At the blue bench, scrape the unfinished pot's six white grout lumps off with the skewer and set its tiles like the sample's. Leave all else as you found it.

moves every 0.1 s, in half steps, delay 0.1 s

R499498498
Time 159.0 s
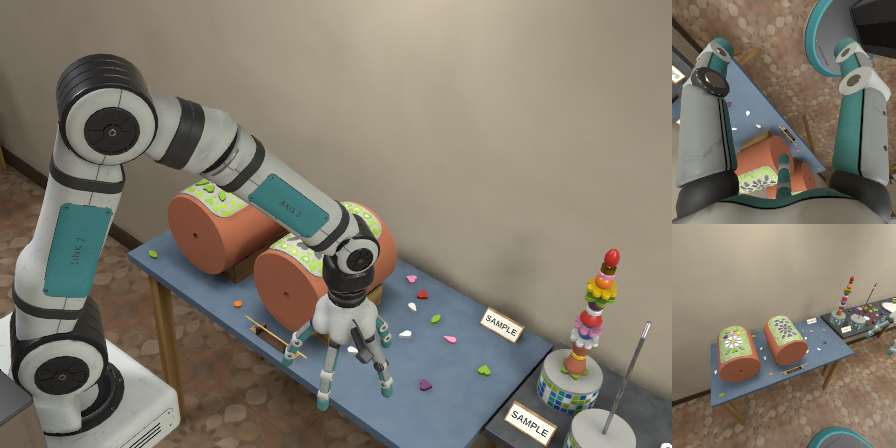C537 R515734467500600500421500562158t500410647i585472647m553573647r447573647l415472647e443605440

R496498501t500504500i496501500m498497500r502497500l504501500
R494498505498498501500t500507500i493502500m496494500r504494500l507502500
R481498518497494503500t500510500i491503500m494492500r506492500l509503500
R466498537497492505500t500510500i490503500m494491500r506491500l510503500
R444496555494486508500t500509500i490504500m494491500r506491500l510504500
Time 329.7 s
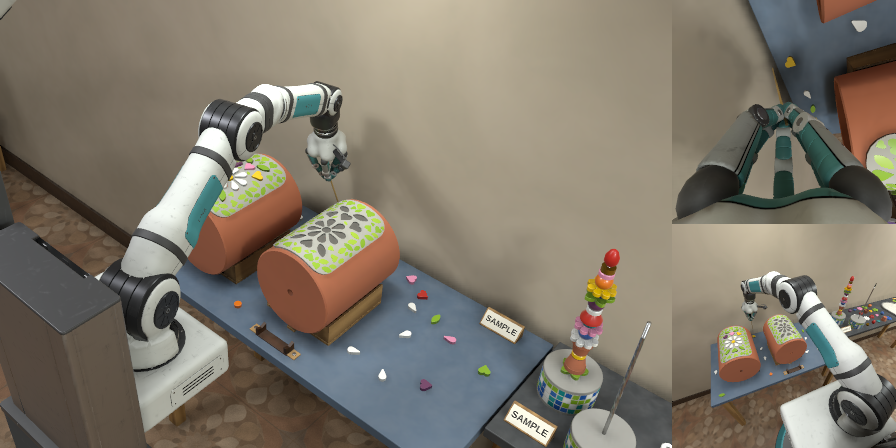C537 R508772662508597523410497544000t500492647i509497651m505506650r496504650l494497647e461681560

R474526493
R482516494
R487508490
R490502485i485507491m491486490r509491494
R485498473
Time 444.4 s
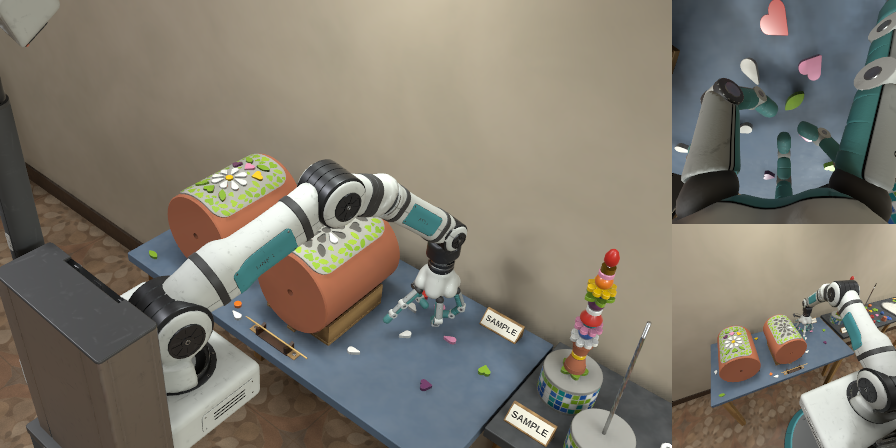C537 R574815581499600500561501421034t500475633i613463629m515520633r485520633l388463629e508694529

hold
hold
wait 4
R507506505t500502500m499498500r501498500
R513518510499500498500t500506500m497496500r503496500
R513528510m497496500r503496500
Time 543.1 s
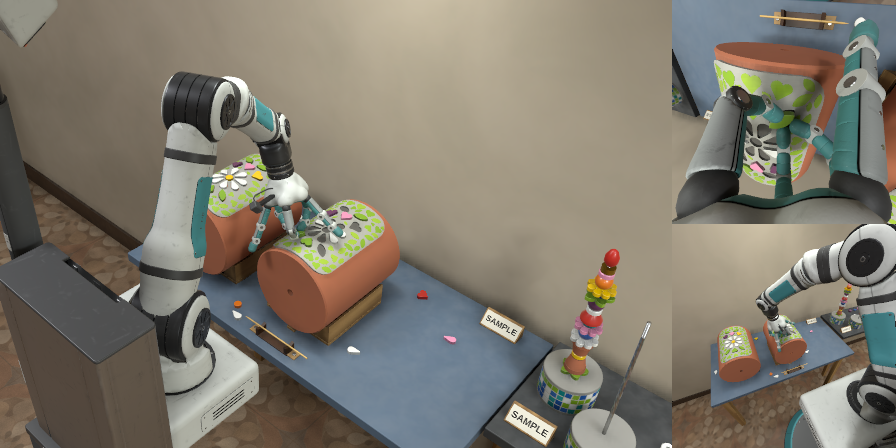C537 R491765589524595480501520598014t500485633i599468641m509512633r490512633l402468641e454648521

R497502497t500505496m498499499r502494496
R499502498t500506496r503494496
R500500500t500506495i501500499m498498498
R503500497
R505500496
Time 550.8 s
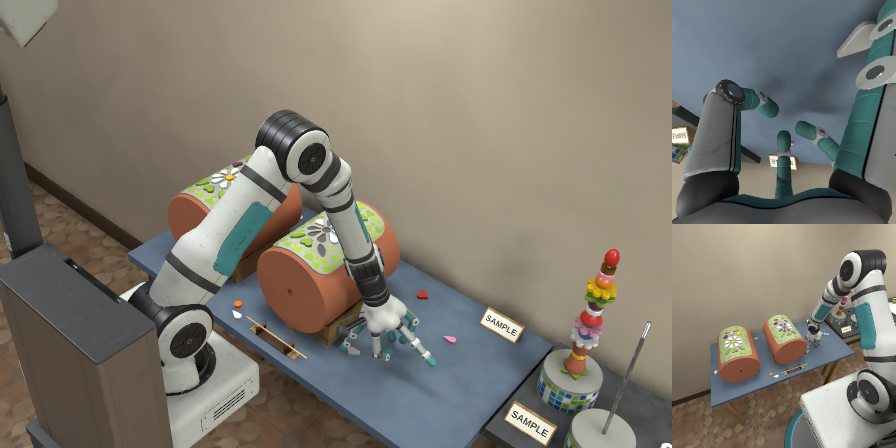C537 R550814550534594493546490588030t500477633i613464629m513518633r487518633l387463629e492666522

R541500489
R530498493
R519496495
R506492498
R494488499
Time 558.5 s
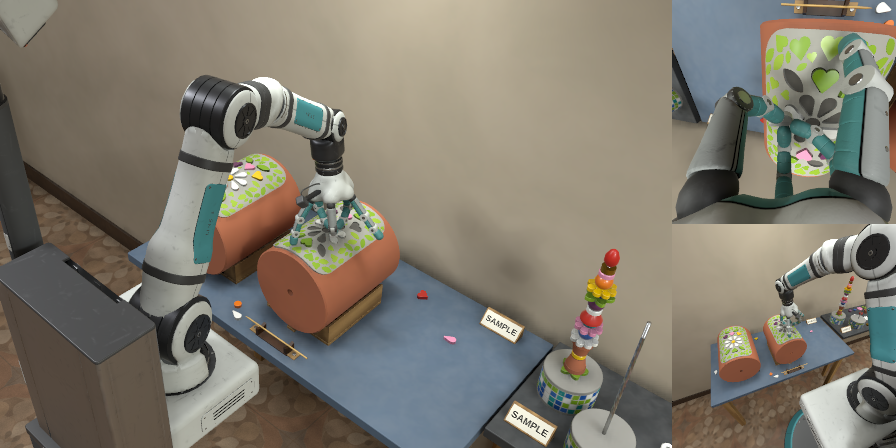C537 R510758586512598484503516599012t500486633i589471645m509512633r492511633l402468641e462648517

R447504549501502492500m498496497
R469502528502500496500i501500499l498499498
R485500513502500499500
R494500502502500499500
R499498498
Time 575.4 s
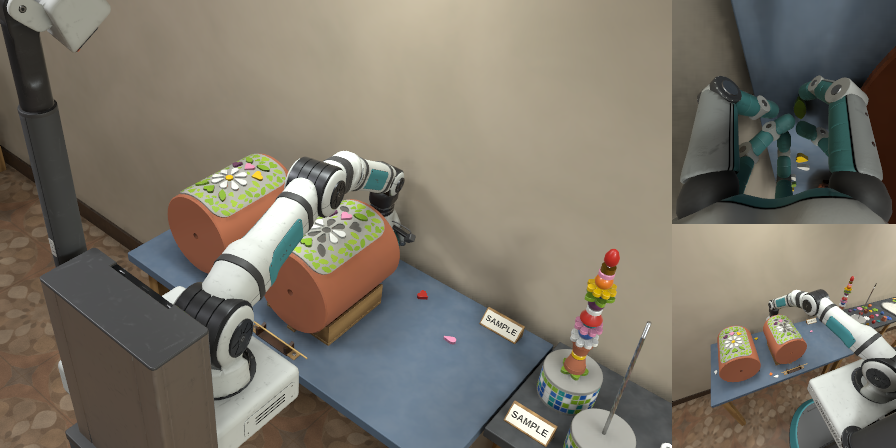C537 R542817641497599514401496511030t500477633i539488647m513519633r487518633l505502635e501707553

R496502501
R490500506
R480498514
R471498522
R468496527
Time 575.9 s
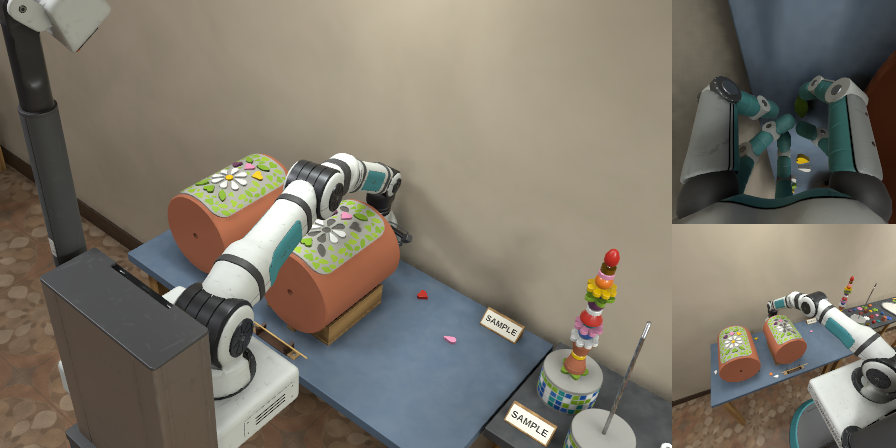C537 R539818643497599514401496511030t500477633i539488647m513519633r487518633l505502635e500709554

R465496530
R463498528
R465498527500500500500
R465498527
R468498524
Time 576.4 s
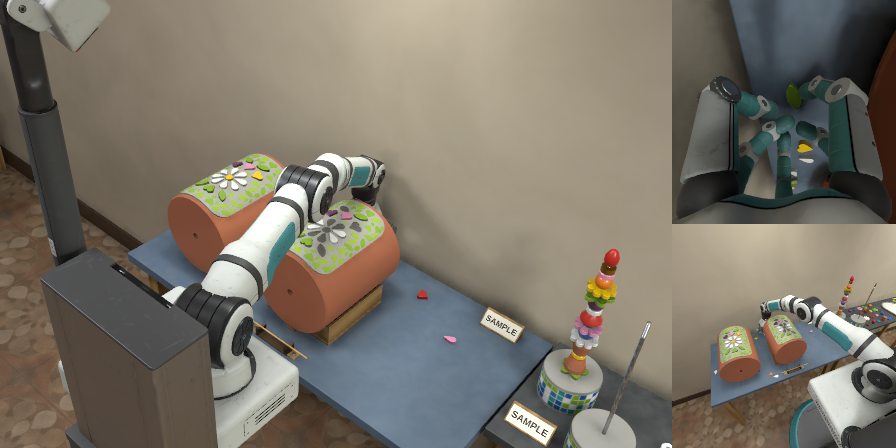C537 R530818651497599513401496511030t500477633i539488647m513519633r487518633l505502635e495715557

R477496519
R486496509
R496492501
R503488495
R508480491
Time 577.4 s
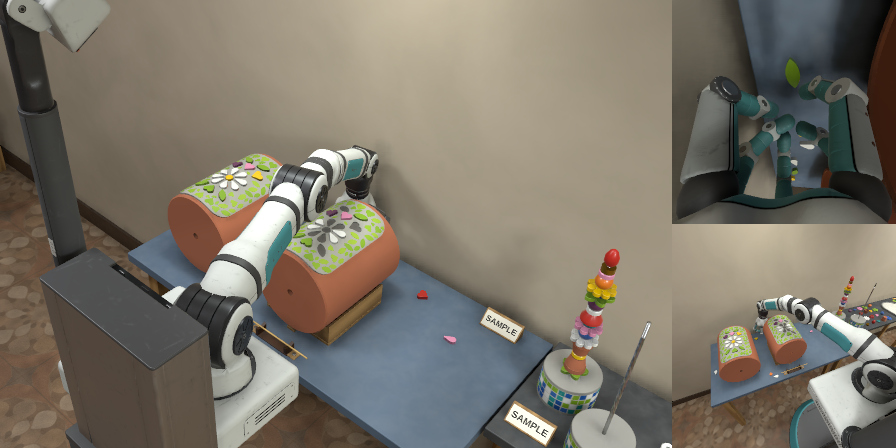C537 R527814654497599514401496511030t500477633i539488647m513519633r487518633l505502635e493714558

hold
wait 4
R497494500
R491486502500498500500
R479470510499494498500
R467452517497492497500
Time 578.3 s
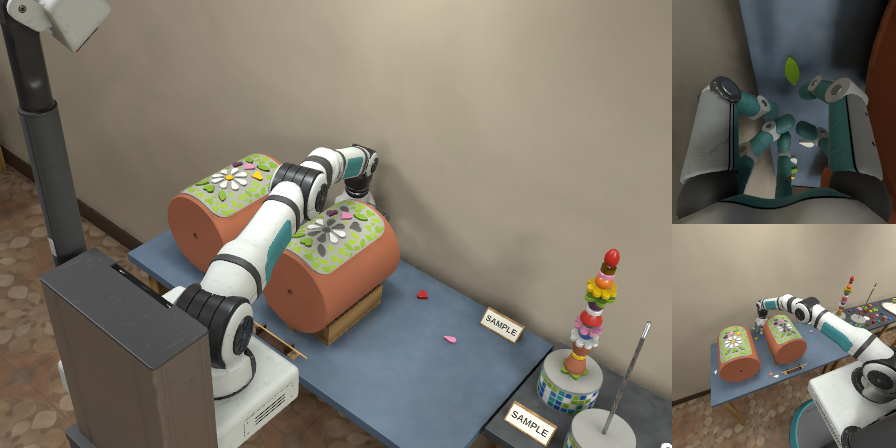C537 R526812655497599513401496510030t500477633i539488647m513519633r487518633l505502635e493713558

R452426524498488494500
R448406525498486491500
R454388517499484490500
R469380500498486491500
R484378472495494497500
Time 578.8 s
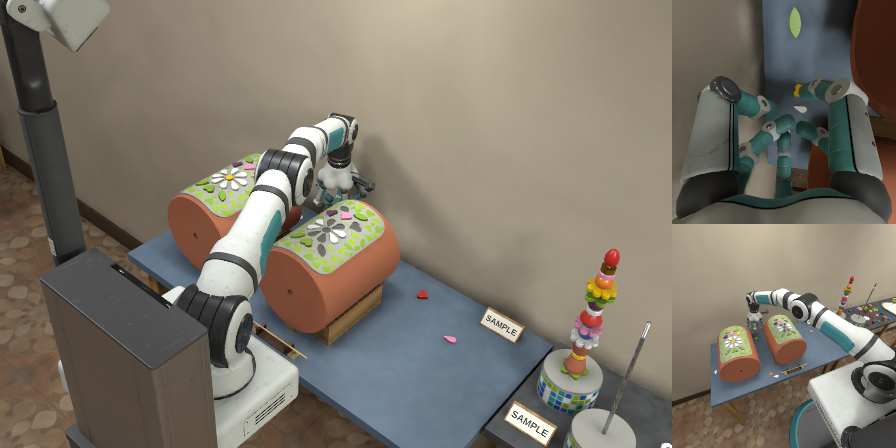C537 R515792661502599512400502499030t500477633i539488647m513519633r487518633l505502635e485704559

R498384447490504503500
R506392432488512505500
R509404427488516505500
R507420434490516503500
R505438446491514505500
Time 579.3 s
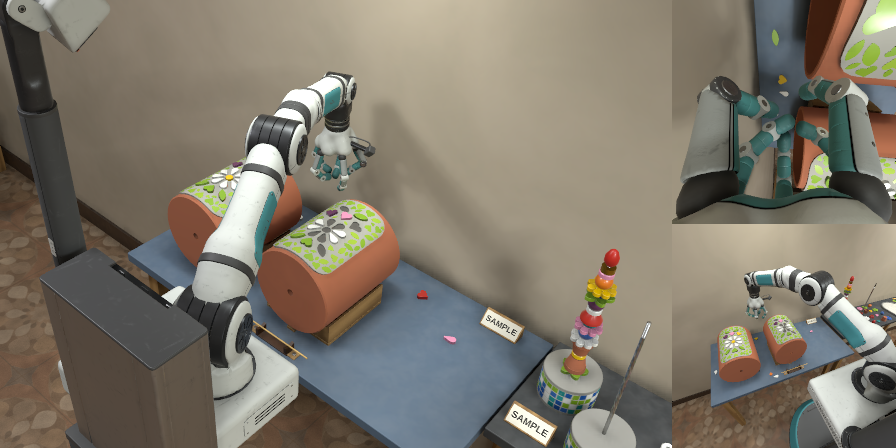C537 R514763648502600504400502503030t500477633i539488647m513519633r487518633l505502635e483681549

R502462465495510504500
R502480480497506503500
hold
hold
hold
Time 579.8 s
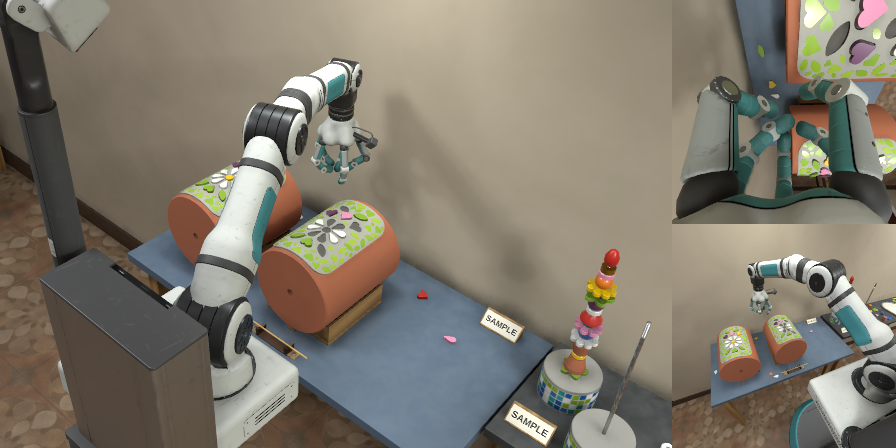C537 R514754640500600500401500511030t500477633i539488647m513519633r487518633l505502635e483673545

hold
Rt500498502i530490503m499499499r501499499l477492514
Rt500495504i570477486m495494495r504494495l422475517
Rt500488504i570477481m501500500r500501500l385463492
Rt500493498m501501501r499502501
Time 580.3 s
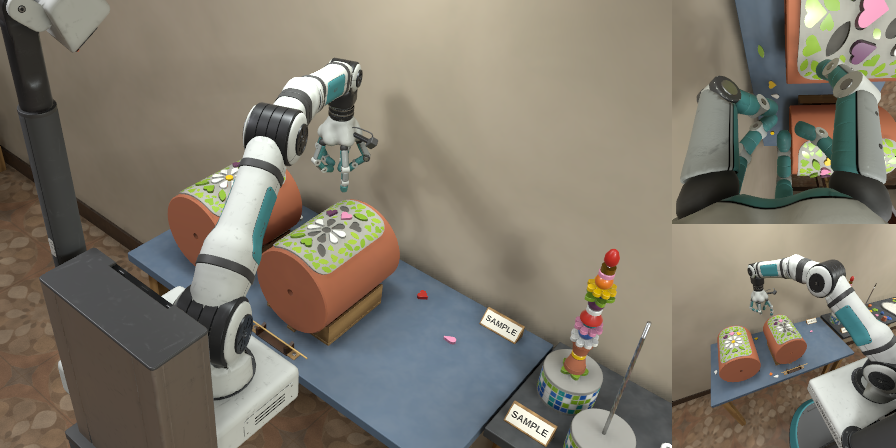C537 R514754640500600500401500511027t500474635i581474648m511516630r489516631l466489654e483674545

Rt500500497
Rt500506497
Rt500506499
Rt500503500m499499500r500499500
Rt500505496i498501502m495493495r505493495l502501502
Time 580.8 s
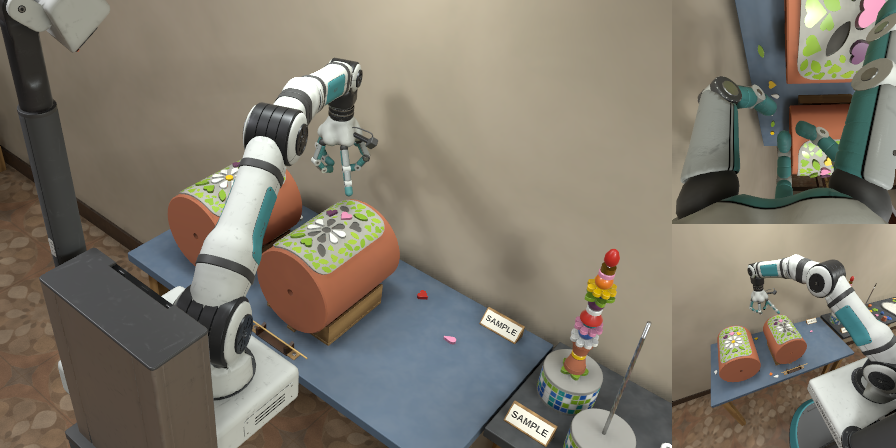C537 R514754640500600500401500511032t500474633i613463629m513518632r487519632l388464630e483674545

R501496494t500503499i500500499m500501500r499500500l499500499
R498496488t500502500i500500499r499501501
R495494475500502500500i501499499
R489492452500506500500r499502501
R485488435500508500500
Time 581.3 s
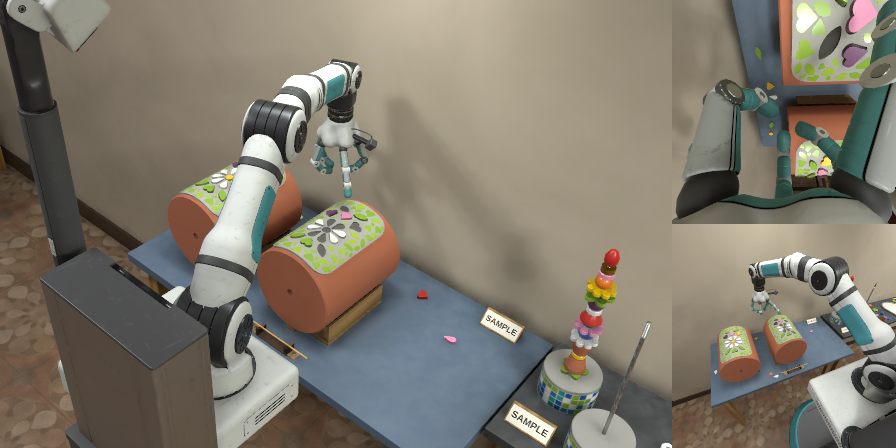C537 R514753637500600500401500512029t500477632i613463629m513518632r487518632l387464629e482671543

R482486426500510500500
R483488433500508500500
R488492455
R496496477500502500500
R499498490
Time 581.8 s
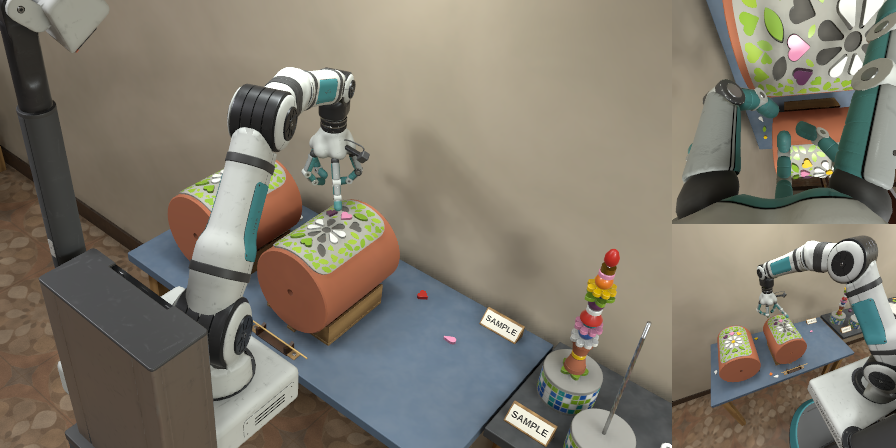C537 R510751622500600500402500518030t500477633i613463629m513519632r487518632l387464629e479657530

hold
hold
hold
B503494500
B510481499
B516469499
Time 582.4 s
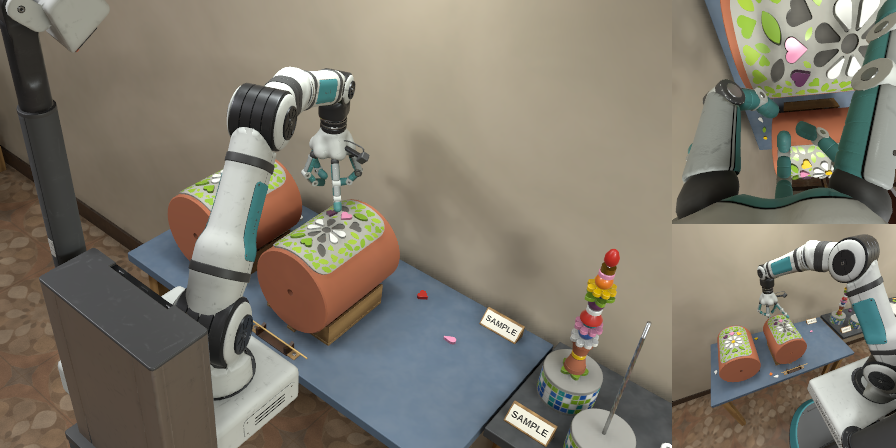C537 R510751621500600500402500519030t500477633i613463629m513519632r487518632l387464629e479657529

B517466499
R503498497 B513473499
B507487500
hold
hold
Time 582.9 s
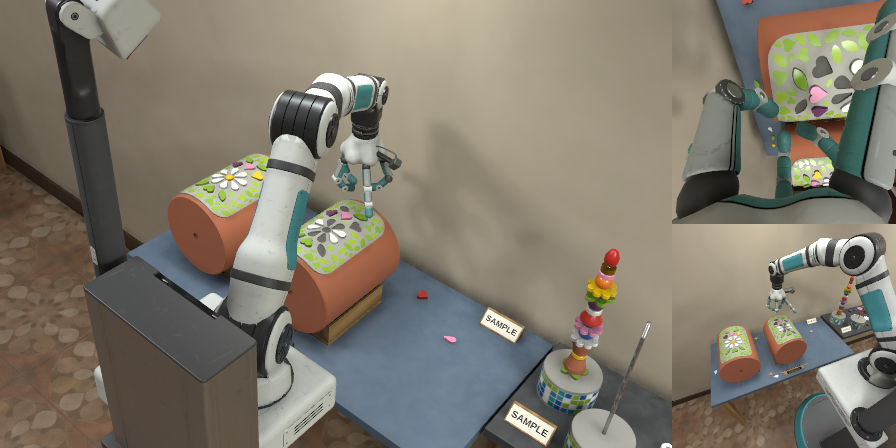C537 R527751617499600500402499519030t500477633i613463629m513519632r487518632l387464629e494657526

hold
hold
hold
hold
hold
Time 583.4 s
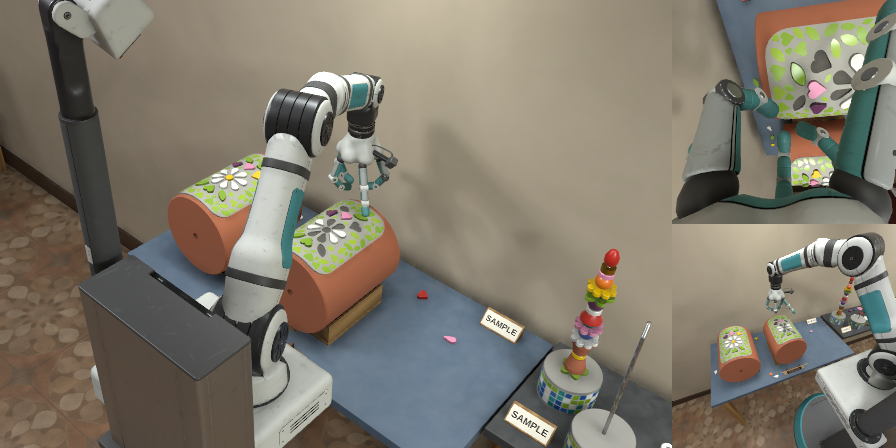C537 R526751618500600500402500519030t500477633i613463629m513519632r487518632l387464629e494657526

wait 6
Ri502500498l505501503
Ri490504509l517505512
Ri488504510l517505512
Ri484505513l517505511
Ri483506511l518506509
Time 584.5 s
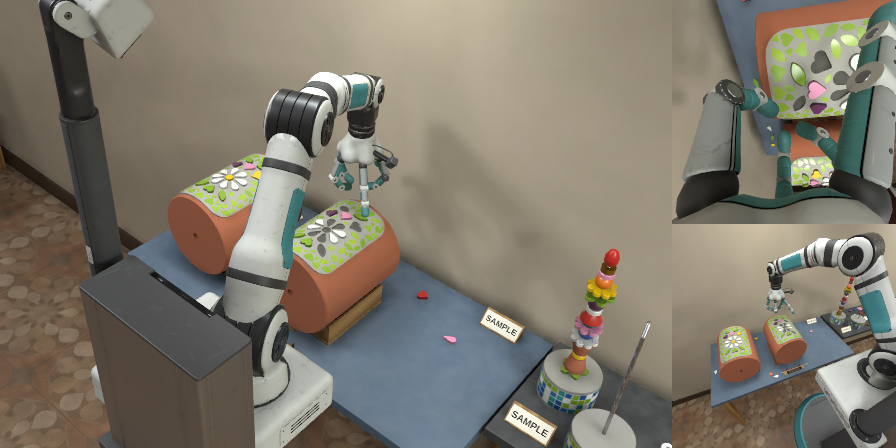C537 R526751618500600500402500519030t500477633i606465635m513519632r487518632l399467638e494657526

Ri482506510l518506508
Ri482506509l519506507
Ri481506507l519506505
Ri481506506l519506504
Ri485505504l519506503
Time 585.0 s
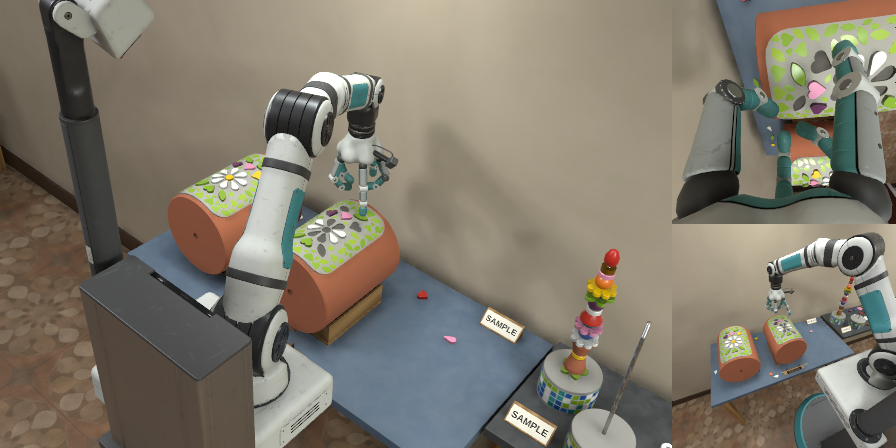C537 R526751618500600500402500519030t500477633i581474650m513519632r487518632l425475649e494657526

Ri487504502l519506501
Ri490503501l519506500
Ri507498496l498500497
Ri493502500l519506498
Ri491503500l508503502
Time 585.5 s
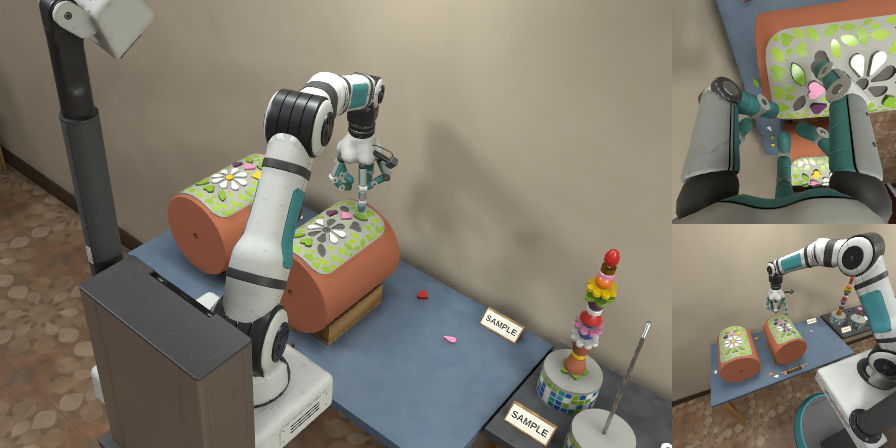C537 R526751618500600500402500519030t500477633i563479653m513519632r487518632l450484651e494657526

Ri486504501l515505499
Ri490503499l516505498
Ri493502499l518506496
Ri494502498l515505497
Ri494502498l514505496
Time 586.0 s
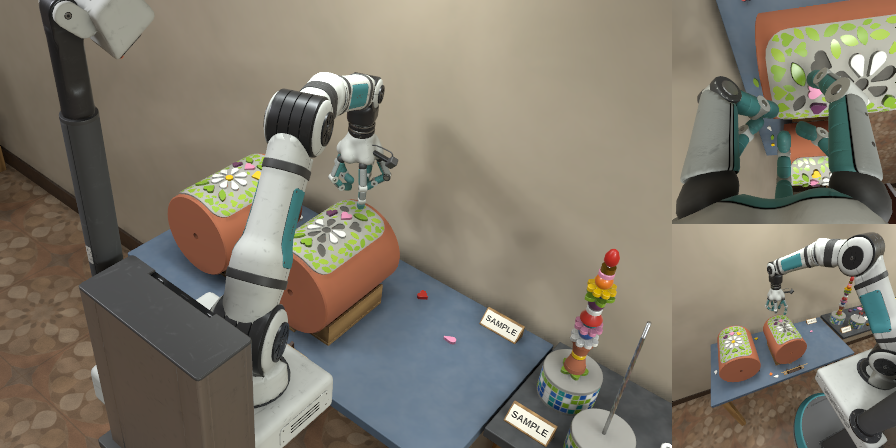C537 R526751618500600500402500519030t500477633i552483652m513519632r487518632l468490649e494657526

Ri494502498l513504496
Ri494502498l513504496
Ri494502497l512504495
Ri495502497l512504495
Ri496501498l512504494
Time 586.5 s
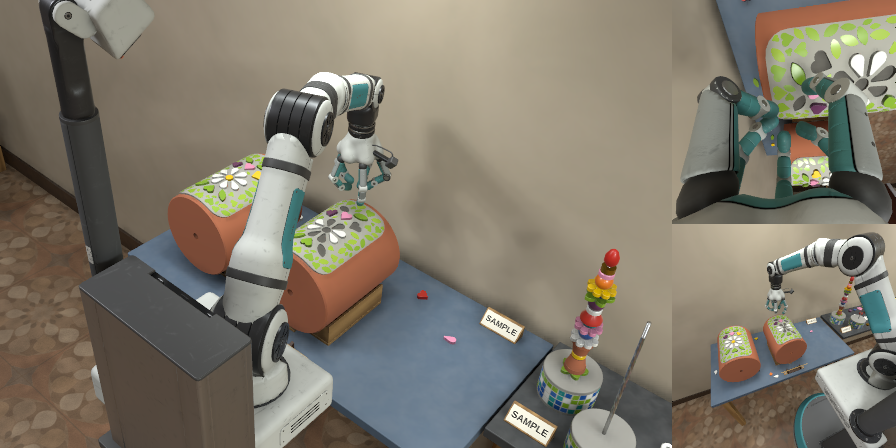C537 R526751618500600500402500519030t500477633i543486649m513519632r487518632l488496644e494657526

Ri498501499l510503497
Rl511503494
hold
Rl505502496
hold
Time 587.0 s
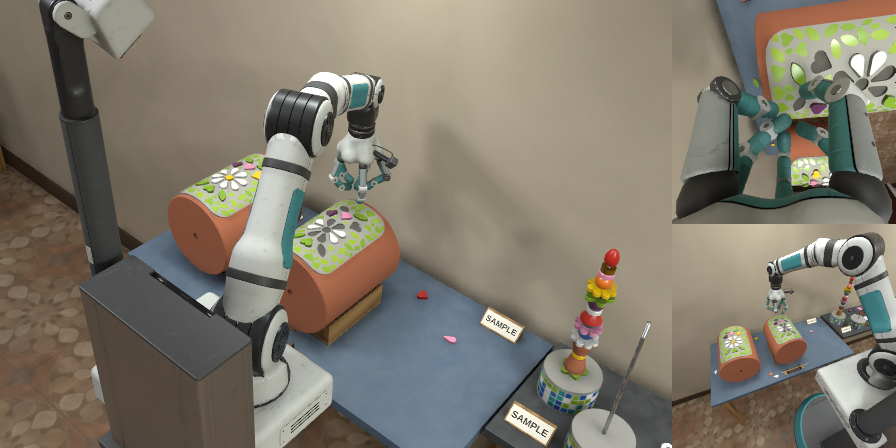C537 R526751618500600500402500519030t500477633i539487647m513519632r487518632l503501637e494657526

hold
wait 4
R498500501
R498502510503498500500
R492506530507494502500
R484512550510492502500
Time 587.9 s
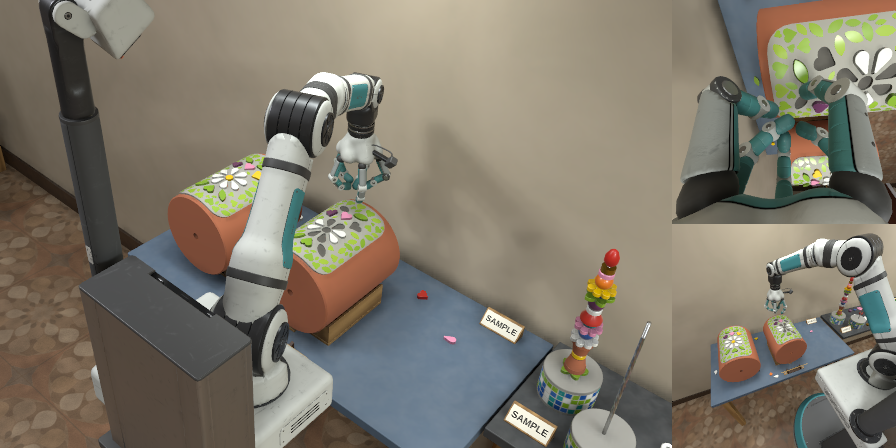C537 R525752620500600501402499518030t500477633i539487647m513519632r487518632l505502635e494657527

R479520572513490503500
R475526589517488504500
R473532598519486505500
R474536600521488503500
R479546593518494503500
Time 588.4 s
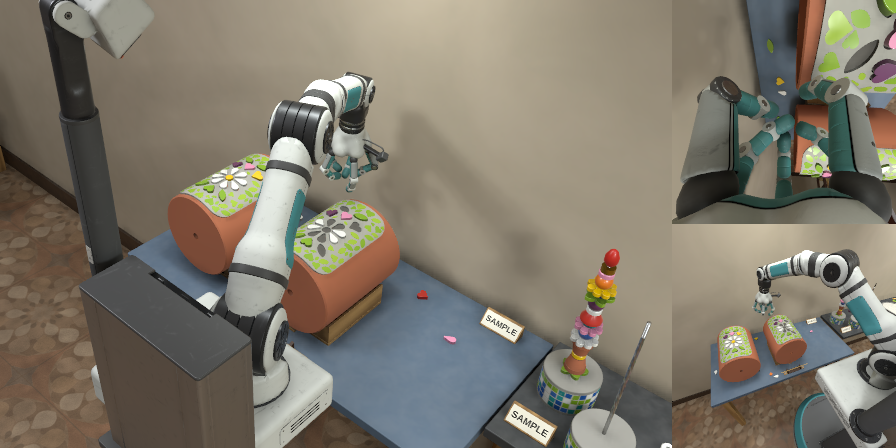C537 R519759643495599514400494507030t500477633i539487647m513519632r487518632l505502635e494668538

R487560584518498503500
R502582558514502504500
R519598529509506505500
R534604500505510506500
R541600481502512506500
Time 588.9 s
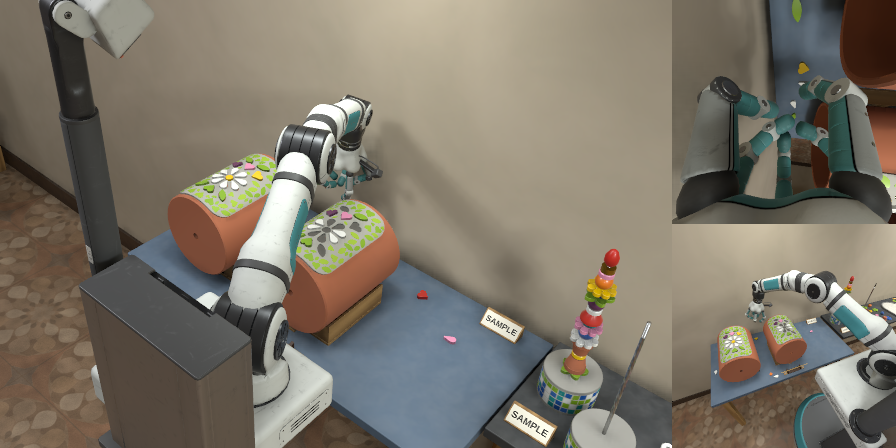C537 R518780659492597524401490507030t500477633i539487647m513519632r487518632l505502635e496687550

R544592471503510503500
R544584468503508500500
R541576468503502497500
R538568468503498495500
R530556470
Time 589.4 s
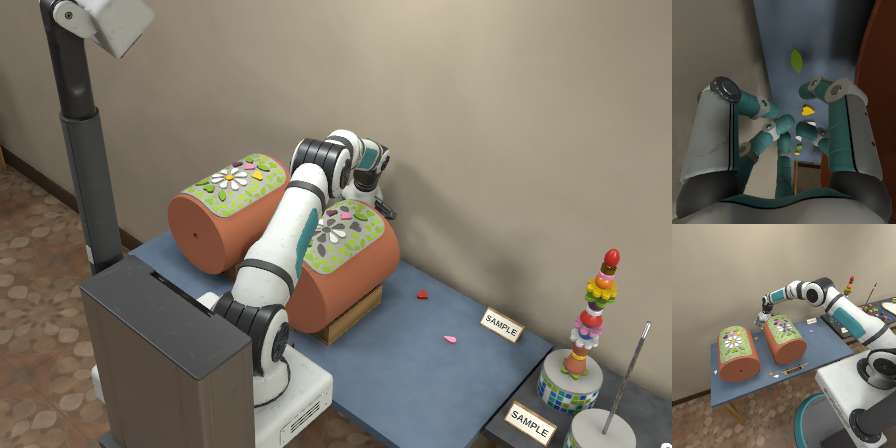C537 R530804652492596526401489512030t500477633i539487647m513519632r487518632l505502635e503695551

R521542475502496496500
R513524484
R505510491500498497500
hold
hold
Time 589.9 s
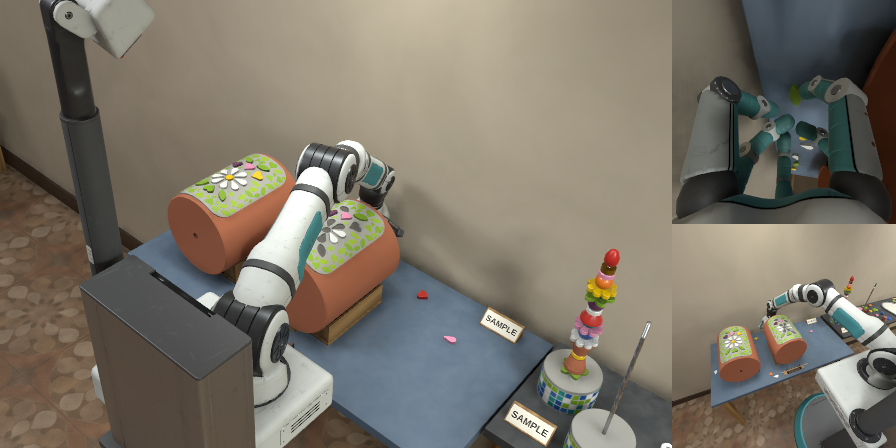C537 R534812648494596527401491510030t500477633i539487647m513519632r487518632l505502635e506697551

hold
R500498497
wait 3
R500504497
R499510496
R500514497
R500514500
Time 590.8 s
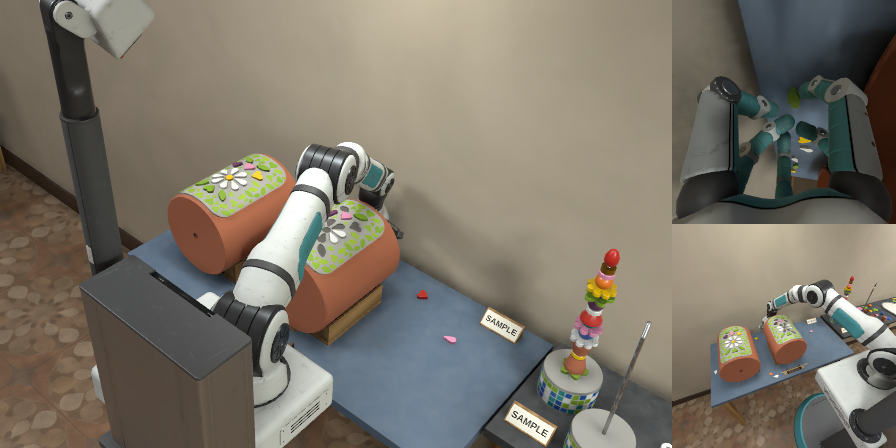C537 R534814648494596527401492510030t500477633i539487647m513519632r487518632l505502635e506698551

R500510500
R499506498
R498502501
R496498508
R494496515
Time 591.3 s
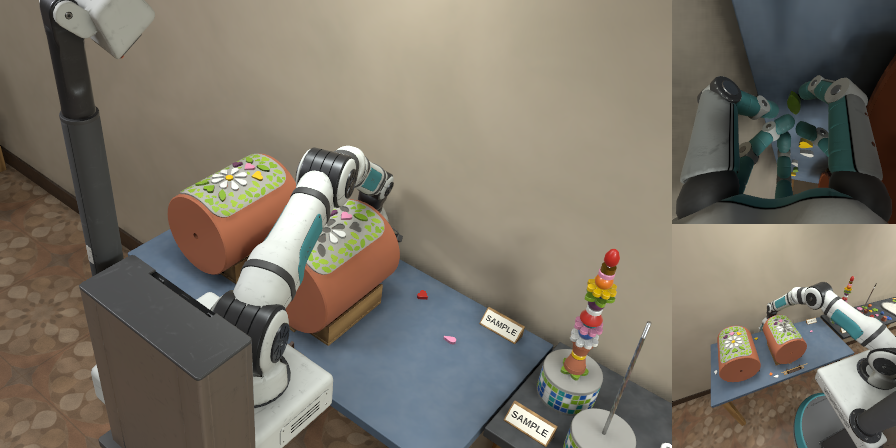C537 R534817649494596527401492510030t500477633i539487647m513519632r487518632l505502635e506701552

R493496519
R494498515
R496498508
R499492498
R502486493
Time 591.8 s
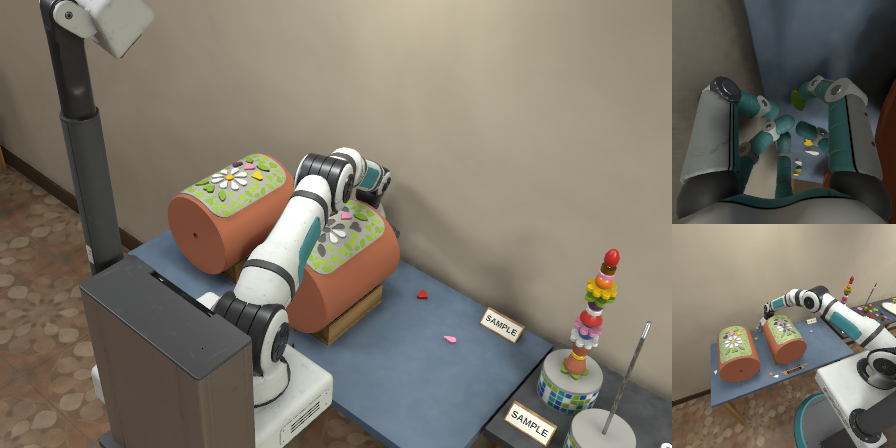C537 R532817653495596527401492510030t500477633i539487647m513519632r487518632l505502635e505705553

R504478489
R504476486
R503480487
R501486492
R502492496
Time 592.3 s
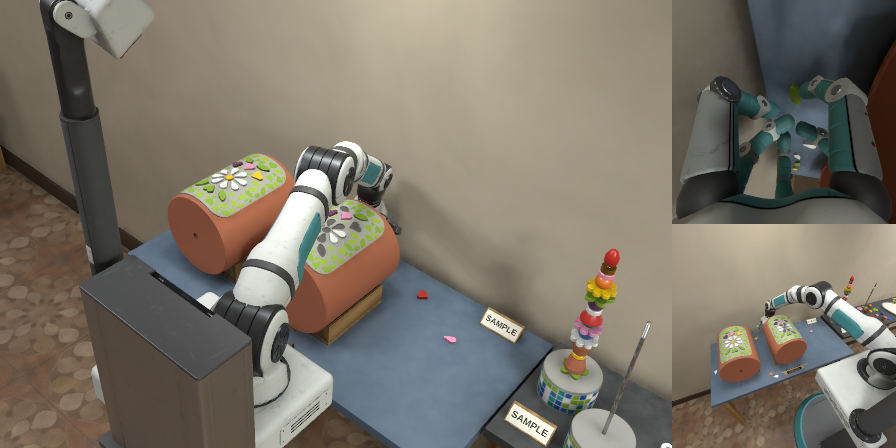C537 R533812651495596527401492510030t500477633i539487647m513519632r487518632l505502635e505699552

hold
hold
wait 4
R497494500
R493490504500502503500
R479478512501504504500
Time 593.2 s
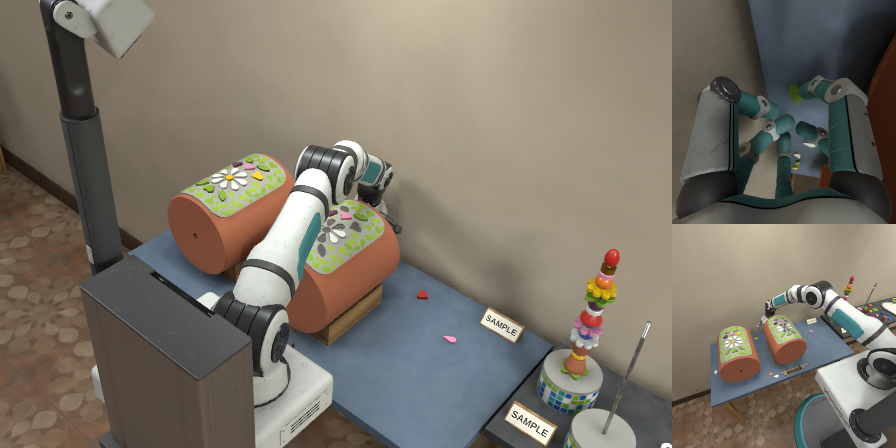C537 R533811651494596527401491510030t500477633i539487647m513519632r487518632l505502635e505699552

R468468521501504504500
R454450533499502506500
R442440540499502506500
R435430541501498504500
R436422538501494502500
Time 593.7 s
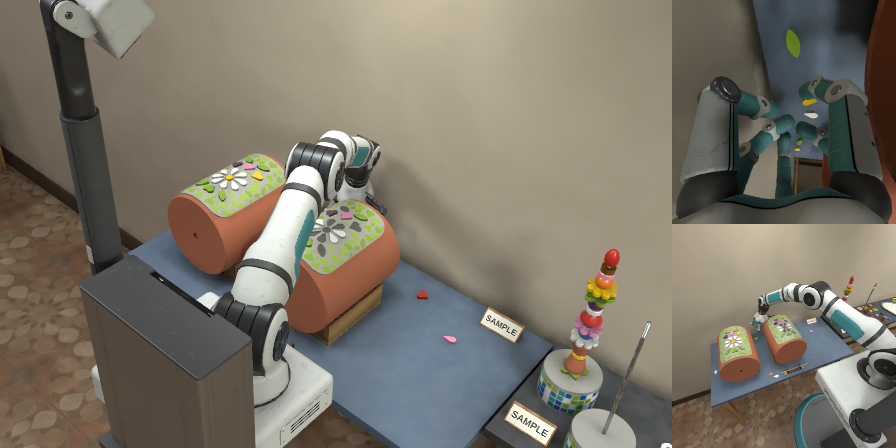C537 R521800659491596527402487513030t500477633i539487647m513519632r487518632l505502635e501698553

R440410532502492499500
R447402521500492497500
R468398493493490495500
R492402460488490495500
R517412433484494493500
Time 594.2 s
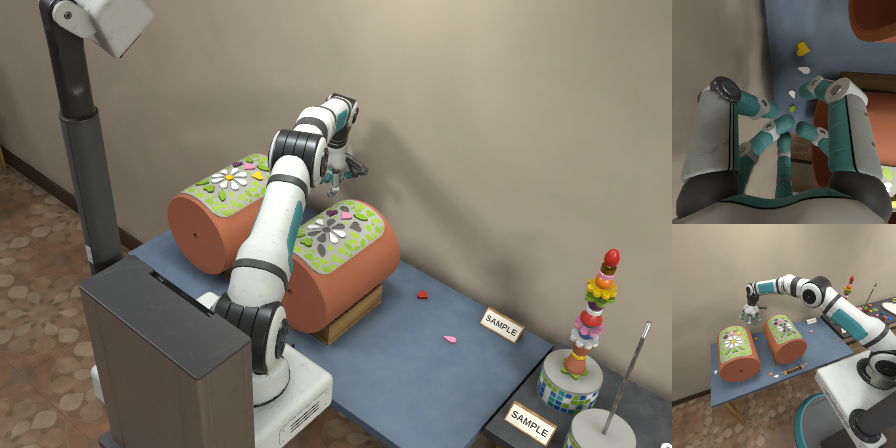C537 R509778665491596525401489506030t500477633i539487647m513519632r487518632l505502635e493691552

R531424419481500493500
R538434411478504492500
R539442413476506494500
R534452425479506494500
R524464441483506496500
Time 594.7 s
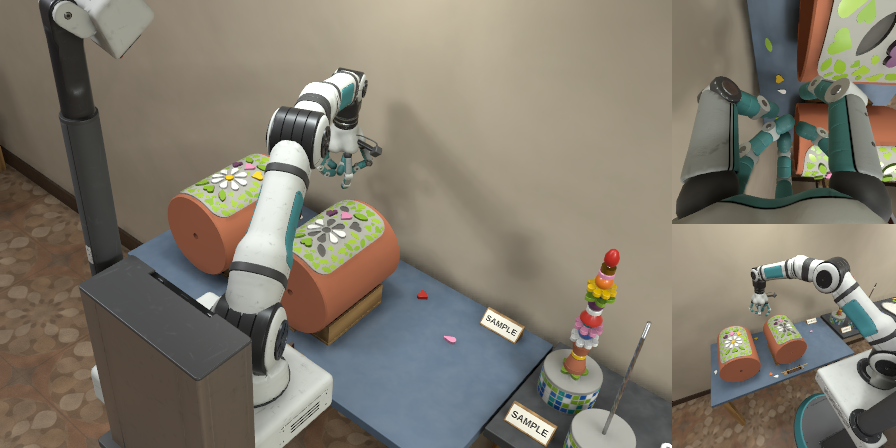C537 R517758642498600506400497508030t500477633i539487647m513519632r487518632l505502635e493673542

R515478462490504498500
R509488479494502499500
R505494491
hold
hold
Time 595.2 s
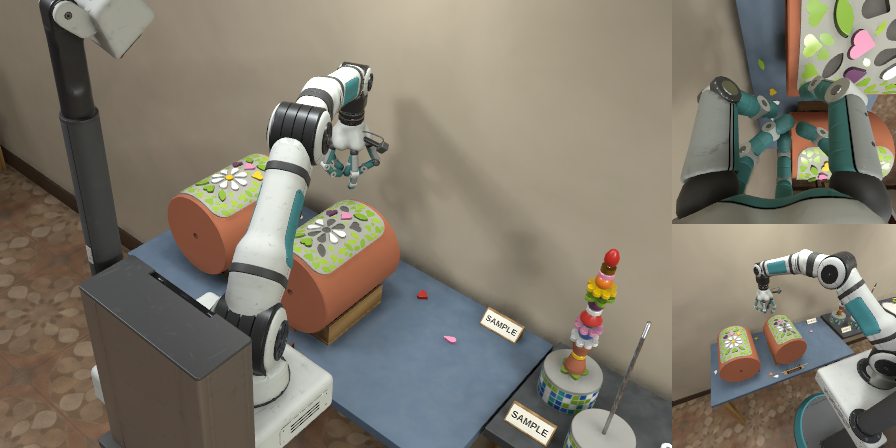C537 R520754635499600500401499510030t500477633i539487647m513519632r487518632l505502635e494669539

hold
Rt500496504i560481493m498497498r503496498l450484520
Rt500486506i574476482m500500501r500501500l396466505
Rt500490502m501500501r500501501l388463489
Rt500497497r499502501
Rt500506495l464488478
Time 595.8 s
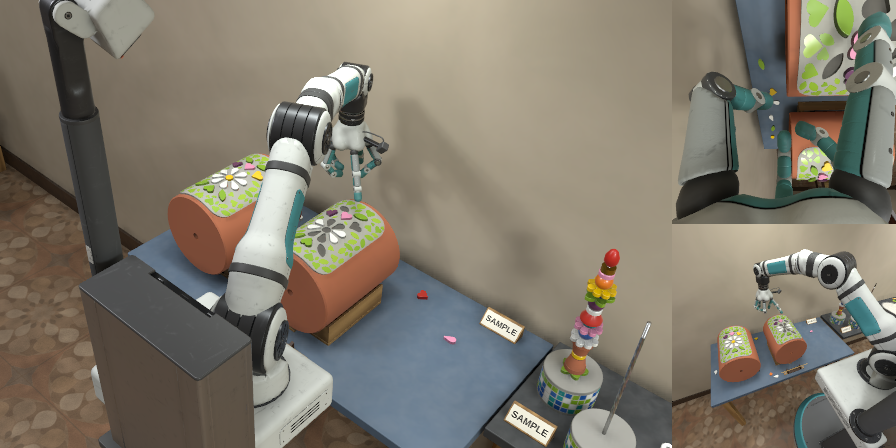C537 R520754635499600500401499510036t500466637i608465634m513518633r487518632l408470645e494669539

Rt500507497
Rt500505499
Rt500502500m499499499r500499499
Rt500507495i498500502m495493495r505493495l502501501
R499498496t500501500i500499500m501502500r498502500l500500499
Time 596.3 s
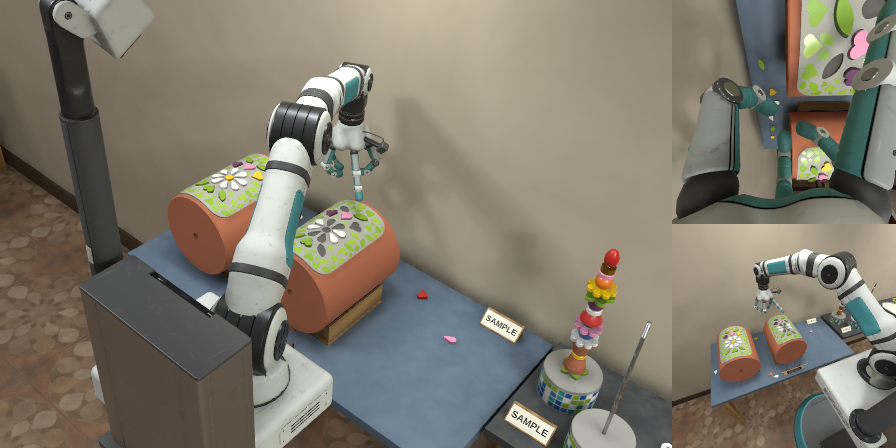C537 R520754635499600500401499510031t500474633i613464629m513518632r487518632l387463629e494669539

R496498495499502498500r498503501l499500499
R491498492499508498500i501500499
R477500482496518498500
R464502473493530498500
R447506461492544496500
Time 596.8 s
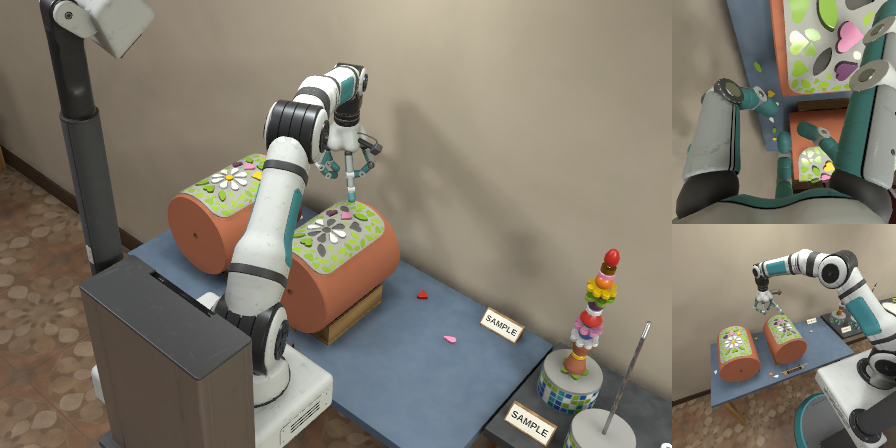C537 R517754633500600497402501520033t500475633i611464630m514520632r486520632l387463629e492668538

R435508453489554493500
R428508448488560492500i502499498
R424508446488562492500
R424508444491562489500
R424510444491562486500i501500499
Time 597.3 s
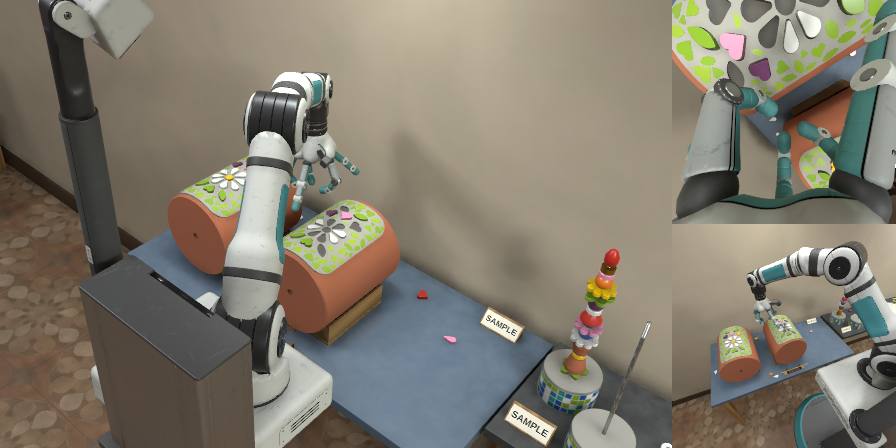C537 R499757620503599487425511565034t500475633i612463630m514520633r486520632l387463629e484661533

R424510444493562485500
R426512442496562485500
R426512439497562484500
R426514439497562484500
R424518441500562484500i502499498
